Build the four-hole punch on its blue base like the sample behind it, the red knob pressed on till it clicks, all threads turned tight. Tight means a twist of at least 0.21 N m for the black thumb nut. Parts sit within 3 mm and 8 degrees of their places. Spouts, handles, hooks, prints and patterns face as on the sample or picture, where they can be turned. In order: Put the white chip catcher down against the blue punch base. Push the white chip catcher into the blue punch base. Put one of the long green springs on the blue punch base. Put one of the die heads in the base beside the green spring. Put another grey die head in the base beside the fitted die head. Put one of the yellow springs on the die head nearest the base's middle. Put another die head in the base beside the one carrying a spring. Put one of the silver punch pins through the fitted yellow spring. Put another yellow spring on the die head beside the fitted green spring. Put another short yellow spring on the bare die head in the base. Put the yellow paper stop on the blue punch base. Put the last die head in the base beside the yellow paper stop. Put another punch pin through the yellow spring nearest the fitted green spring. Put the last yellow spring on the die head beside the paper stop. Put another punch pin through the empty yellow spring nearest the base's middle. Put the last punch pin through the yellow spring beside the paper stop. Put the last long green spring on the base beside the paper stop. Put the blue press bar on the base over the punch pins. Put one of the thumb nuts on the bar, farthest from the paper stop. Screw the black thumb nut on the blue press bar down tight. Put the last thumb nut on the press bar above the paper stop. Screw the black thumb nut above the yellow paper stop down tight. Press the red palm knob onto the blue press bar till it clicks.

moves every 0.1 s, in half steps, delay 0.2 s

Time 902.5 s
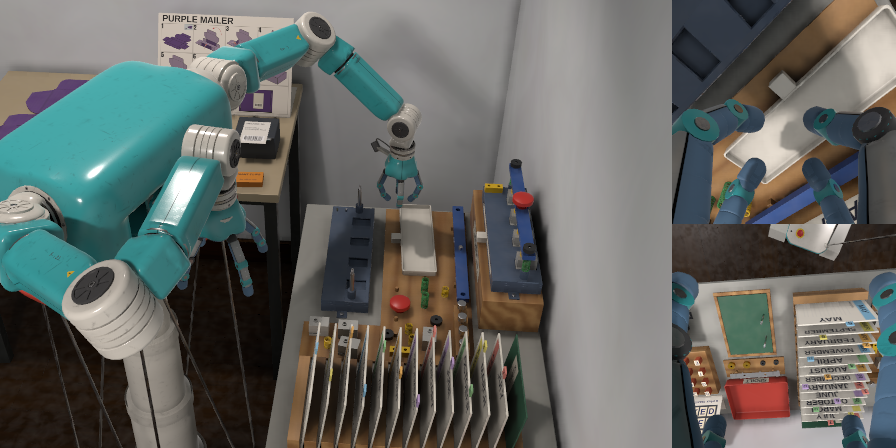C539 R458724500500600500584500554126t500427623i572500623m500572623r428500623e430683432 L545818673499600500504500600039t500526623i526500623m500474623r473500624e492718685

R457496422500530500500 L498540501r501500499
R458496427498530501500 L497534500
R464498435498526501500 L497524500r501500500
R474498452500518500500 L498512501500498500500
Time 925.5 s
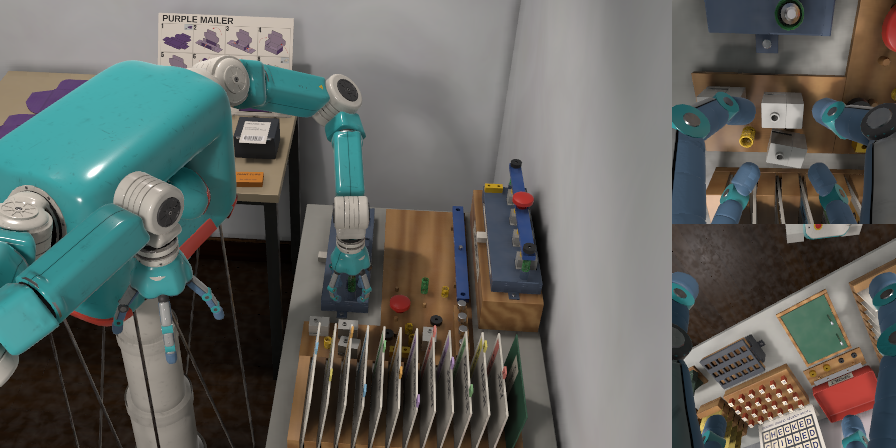C539 R443724473499600500598501519126t500427623i572500623m500572623r428500623e397684419 L513821592500600500575500566053t500533624i533500623m500467624r467500623e506742659

L497520492
L499512498
hold
hold
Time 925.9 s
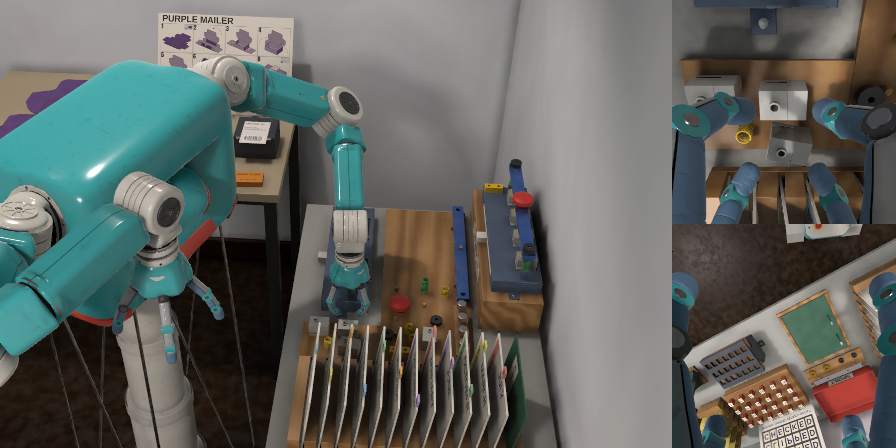C539 R443724473499600500598501519126t500427623i572500623m500572623r428500623e397684419 L513826589500600500576500565053t500533624i533500623m500467624r467500623e506746656

hold
Le518480494
L497498500e534460485
Le539454478
Le536454475
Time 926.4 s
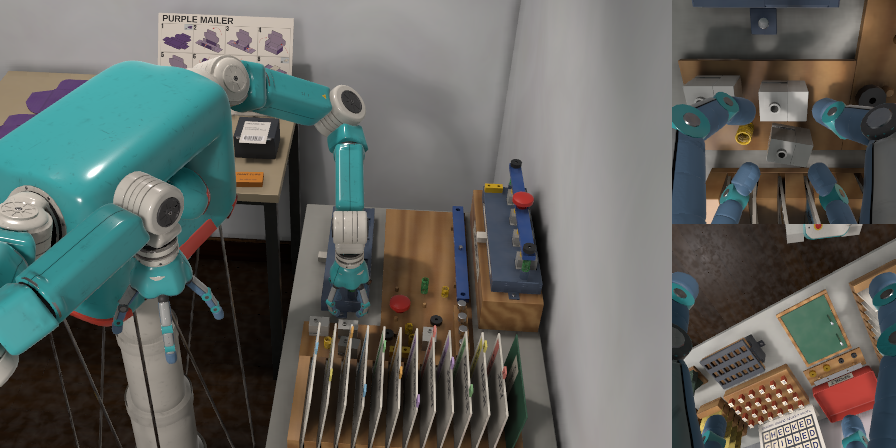C539 R443724473499600500598501519126t500427623i572500623m500572623r428500623e397684419 L513826589500600500576500565053t500533624i533500623m500467624r467500623e510742654

Le534454475
L500496500e533454470
Le530456467
Le528458467
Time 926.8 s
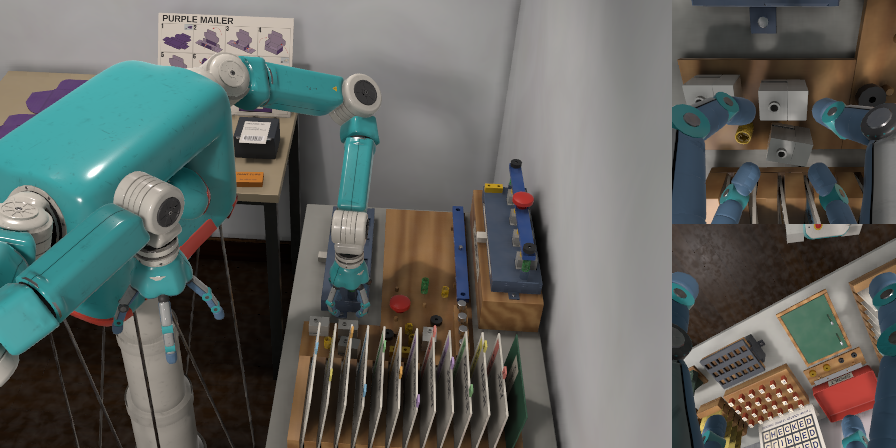C539 R443724473499600500598501519126t500427623i572500623m500572623r428500623e397684419 L513826589500600500576500565053t500533624i533500623m500467624r467500623e518731648

Le525460464
L497498500e524458459
Le522460456
Le520462453
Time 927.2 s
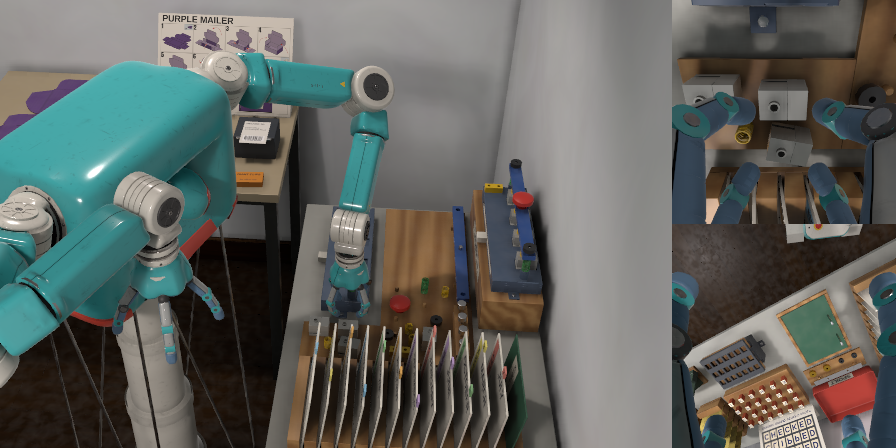C539 R443724473499600500598501519126t500427623i572500623m500572623r428500623e397684420 L513826589500600500576500565053t500533624i533500623m500467624r467500623e523722640

Le518462447
Le514466452
hold
hold
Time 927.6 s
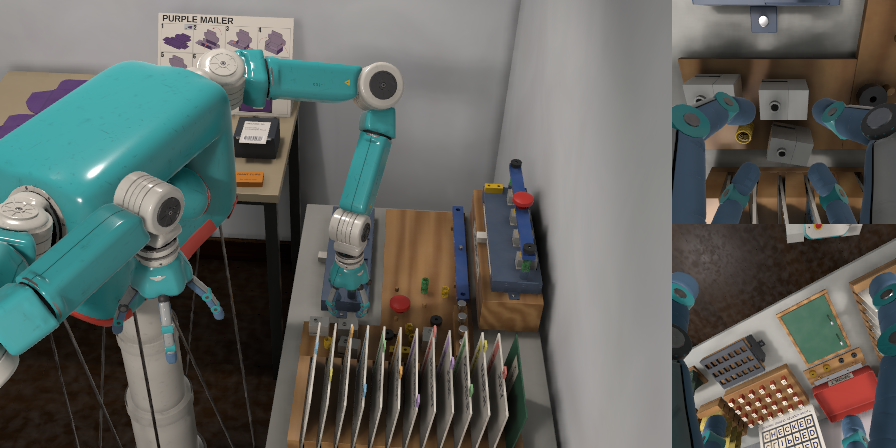C539 R443724473499600500598501519126t500427623i572500623m500572623r428500623e397684420 L513826589500600500576500565053t500533624i533500623m500467624r467500623e527714630

hold
hold
hold
L498508501
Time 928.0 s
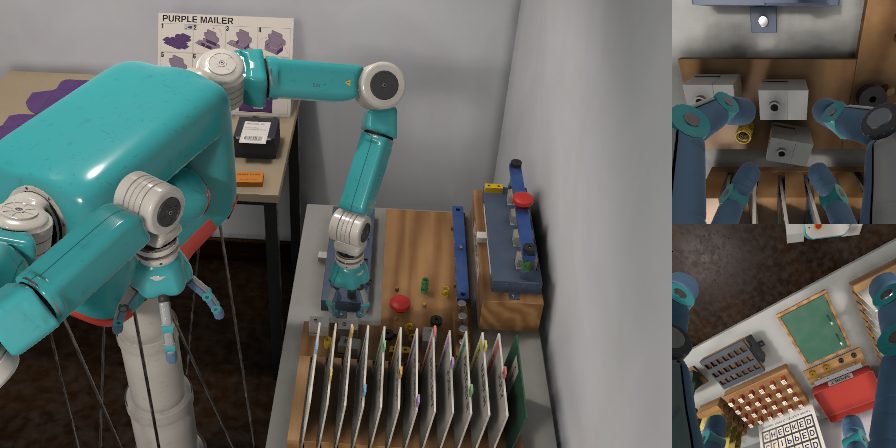C539 R443724473499600500598501519126t500427623i572500623m500572623r428500623e397684420 L513826589500600500576500565053t500533624i533500623m500467624r467500623e527714629

L498520501
L498536501
L498550501
L498552501499500498500
